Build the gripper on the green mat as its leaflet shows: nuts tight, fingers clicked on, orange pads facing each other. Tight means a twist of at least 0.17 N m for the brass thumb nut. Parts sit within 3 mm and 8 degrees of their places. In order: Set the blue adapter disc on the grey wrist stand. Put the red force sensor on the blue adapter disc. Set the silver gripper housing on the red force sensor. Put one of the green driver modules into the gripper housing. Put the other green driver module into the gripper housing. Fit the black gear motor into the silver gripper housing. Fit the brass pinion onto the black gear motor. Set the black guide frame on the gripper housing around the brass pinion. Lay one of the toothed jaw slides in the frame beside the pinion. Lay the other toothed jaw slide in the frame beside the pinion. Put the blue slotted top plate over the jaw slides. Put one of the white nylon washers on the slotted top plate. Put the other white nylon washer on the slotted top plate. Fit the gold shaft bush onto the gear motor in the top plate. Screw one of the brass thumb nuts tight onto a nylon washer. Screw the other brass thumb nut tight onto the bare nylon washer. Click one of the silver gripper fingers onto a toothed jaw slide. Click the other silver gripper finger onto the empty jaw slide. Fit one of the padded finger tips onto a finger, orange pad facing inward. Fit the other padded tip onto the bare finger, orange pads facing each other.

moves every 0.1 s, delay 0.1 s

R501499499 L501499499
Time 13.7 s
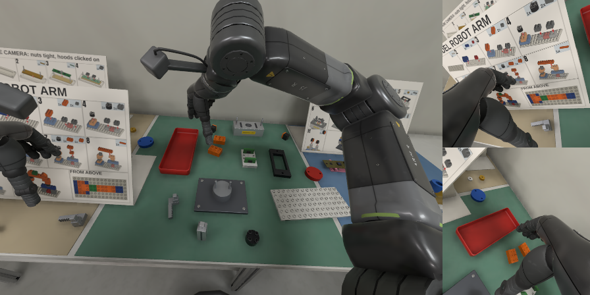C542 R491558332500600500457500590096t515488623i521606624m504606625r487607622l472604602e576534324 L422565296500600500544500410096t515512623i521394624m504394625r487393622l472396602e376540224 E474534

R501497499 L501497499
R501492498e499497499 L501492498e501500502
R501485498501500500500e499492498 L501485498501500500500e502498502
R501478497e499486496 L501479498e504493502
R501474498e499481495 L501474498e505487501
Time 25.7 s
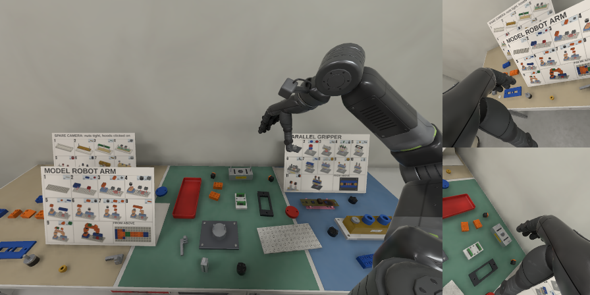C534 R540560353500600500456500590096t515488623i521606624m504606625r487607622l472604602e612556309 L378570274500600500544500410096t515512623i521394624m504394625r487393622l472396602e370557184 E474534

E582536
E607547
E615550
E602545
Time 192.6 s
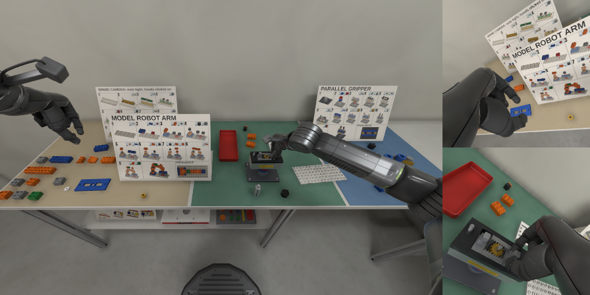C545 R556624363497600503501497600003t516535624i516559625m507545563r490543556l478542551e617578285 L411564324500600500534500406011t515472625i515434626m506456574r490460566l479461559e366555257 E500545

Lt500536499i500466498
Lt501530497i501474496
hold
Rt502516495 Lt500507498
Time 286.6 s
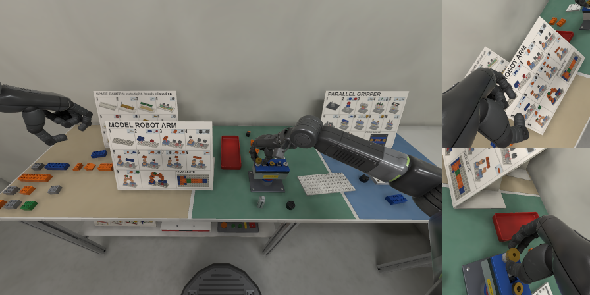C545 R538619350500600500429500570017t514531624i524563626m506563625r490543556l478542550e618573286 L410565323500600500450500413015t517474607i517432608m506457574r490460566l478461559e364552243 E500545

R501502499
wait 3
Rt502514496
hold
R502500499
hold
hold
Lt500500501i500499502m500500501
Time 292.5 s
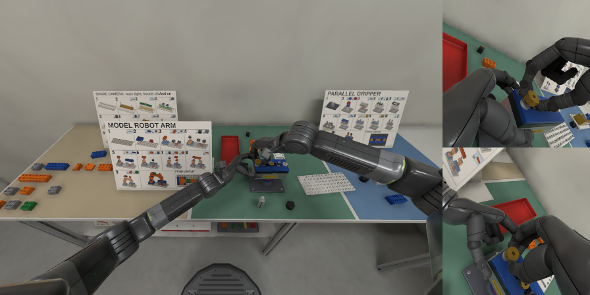C545 R537620350500600499457501590015t512532624i525564626m506561624r490540559l479540554e615574287 L536630351598521500500500400069t515496624i523411625m506411625r490460566l479461559e428622278 E500545

R499498500501556499500 Lt500489500i500511500m500512500
R499498499501546499500t503507498i499494498m500498499 Lt500499500i500499500m500499500r500500499
R499498500500524499500t500501500i500499500m500499500r500499501l500499501 Lt500493500i500502500m500500499r500500497l500500498
R499498500500495499500t501500500i500502500m500501500 Lt501487499i499505500m500502499
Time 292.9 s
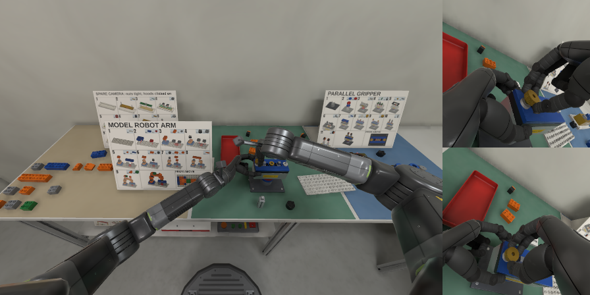C545 R537620350499600500525500597016t512531624i525563626m506560624r490541557l479541552e604581295 L536630351598521500500500400054t515490625i524420625m506420626r490460566l479461559e429622278 E500545

R500498499500469499500t501499500i500503500m500502500e523489486 Lm500504499r500500497l500500497
R500499499500453500500t501499500i500503500m500503500 Lt501486498i499510499m500508499r500500497
R500499499500446500500t500498500i500503500m500504500 Lt501486498r500500497l501499498
R499498499500445501500t503501500i499493499m501502501r499500508l501499507 Lr500500497l501499498
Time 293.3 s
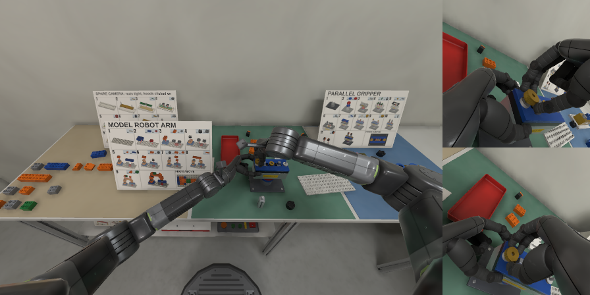C545 R537620350501600500496500600020t512529624i525567626m506562624r491540558l478540553e610578292 L536630351598521500500500400053t515488625i523419626m506419625r490460563l479460556e429622278 E500545

R499498499500447501500m501502501e518475489 Lr500500497l501499498
R499498499500455501500i499498500r500500506l500499505e512468497
R500498500501475501500t501506499i499497499m500498499r500500501 Lt501484498r500499497l500500498
R500498499500497501500t500512497i498495498m499496498r500500497l500500497
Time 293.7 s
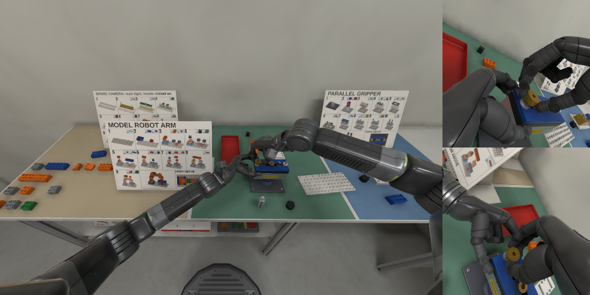C545 R537620350501600500433501574021t515529624i524564626m507565625r490540566l479539560e617570287 L536630351598521500500500400053t515489624i523421625m506421625r490460559l479459554e429622278 E500545

R499499498500520500500t500514496i498492497m499494498
R499499498500536500500t500508498i499494498m500497499r500500497l501501497 Lr499499499l500499498
R499499499500546500500t502508498i499492498r500500497l501501497
R499499500500551500500t502509498m500497499
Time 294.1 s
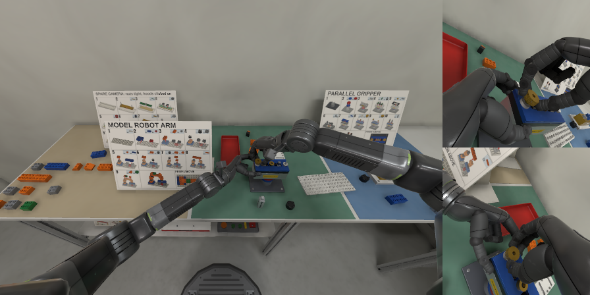C545 R537620350500600500446500584017t514532624i524565626m506563624r490540563l479539557e617569288 L536630351598521500500500400053t515488624i524420625m506421625r490459557l479459552e428622277 E500545

R499498500500554500500t502511497i499491498m500496499r500500497l500500498e473509524 Lr500499499
R499498500500556499500t502512497l500500498
R499498499501541499500t501506498i499496499m500499499r500500499l500500499
R499499499501519499500t500501500i500501500m500501500r500500501l500500501
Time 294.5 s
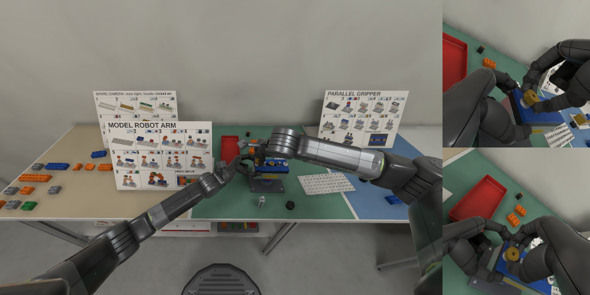C545 R537620350499600499514501599017t514531624i524564626m506562624r490540559l479540554e608573296 L536630351598521500500500400052t515488624i524420625m506420626r490458556l478458551e429622278 E500545

R500499499500489499500t501499500i500502500m500502500
R500499499499464500500t501499500i500503500m500503500
R501499499499449500500t501499500i500503500m500503500e533486475
R500499499500445500500t501500500i499501500m500502501r500500503l501500502
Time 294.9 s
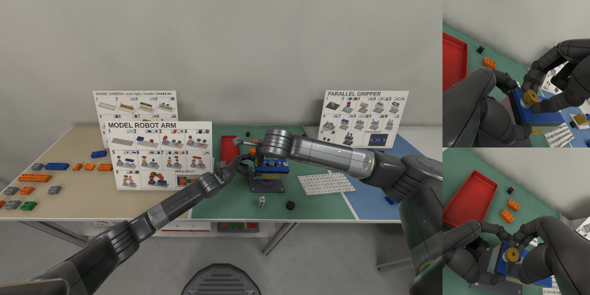C545 R537620350500600500511500599021t514529624i524566626m506564624r490540560l478540555e608574295 L537630351598521500500500400052t515488624i524420625m506420626r490458556l478458551e429622277 E500545

R499499499501447501500t501501500i499494500m500497501r500500506l501499505e523482481
R498498499501451501500m500497501
R499498500500458501500i500499499m500496500
R499498499500475501500m500495500
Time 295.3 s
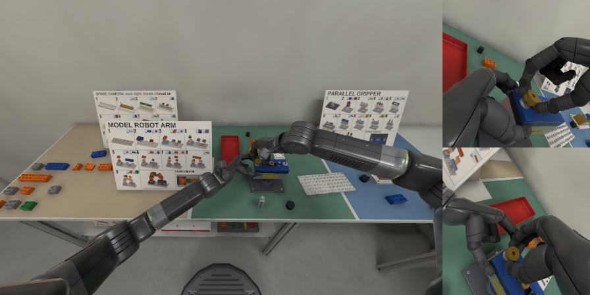C545 R537620351501600500444500583020t515529624i524566626m506564625r490540565l479539559e617567288 L536630351598521500500500400053t515488624i524420625m506420625r490458556l478458551e428622278 E500545

R499498499500496501500t500504499i500494498m500498499
R499499498500519501500t501509498i499491499m500497499r500500498l500500498e500508498
R499499498500537500500t501512497i499490499m500496498r500500497
R499499498500548500500t502512496i498491498m500495497l501500497
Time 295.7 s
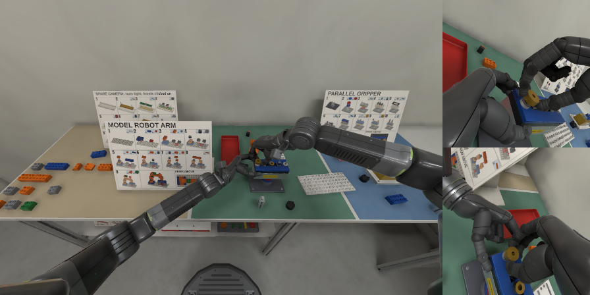C545 R537620351500600500435500576018t515530624i524565626m506562625r490540566l479539559e617567287 L536630351598521500500500400053t515488624i524420625m506421625r490458556l478458551e429622277 E500545

R499499499500553500500t502513496i498490497m500494497r500500497
R499499499501556500500t503513496r500500497l501501497
R499499499501556499500r500500497
R499498499501541499500r500500497l500500498
